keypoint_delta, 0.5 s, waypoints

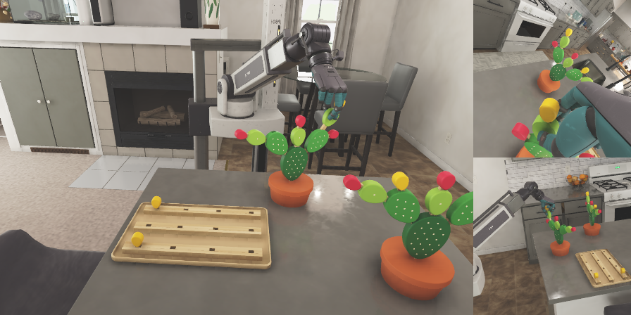R 272 249 821, -1 100 -1, 32 -1 -95, 12, tips 19 33 122, 23 60 122, 8 60 122, -8 29 64, -17 31 57. Base. Camera 507, 1 43 90, 100 -2 0

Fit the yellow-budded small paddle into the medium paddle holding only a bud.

R496513499500500487493500509t501534482i497482494m497486493r500500499l501500501 B500500500
